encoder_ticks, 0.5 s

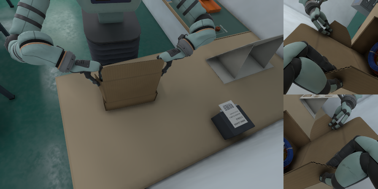R joints 46 39 -15 106 108 -88 -14, 511 -105 193, 25 28 -93, 10 95 31, 3, tips 10 26 104, 15 36 103, 4 48 103. L joints 49 49 -23 106 111 -76 -19, 512 110 193, 25 -28 -93, -9 95 -31, 4, tips 11 -25 103, 17 -35 103, 4 -49 103. Torso joints 229. Base. Camera 819 -87 628, -46 22 -86, 26 96 10
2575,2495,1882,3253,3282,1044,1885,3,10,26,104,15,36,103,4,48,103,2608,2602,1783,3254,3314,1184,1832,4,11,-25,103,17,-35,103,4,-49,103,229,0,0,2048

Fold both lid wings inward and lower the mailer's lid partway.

2540,2488,1881,3331,3176,1084,1942,0,14,41,99,16,28,100,4,47,103,2572,2612,1781,3350,3170,1243,1940,0,14,-39,99,16,-29,99,4,-46,103,229,0,0,2048
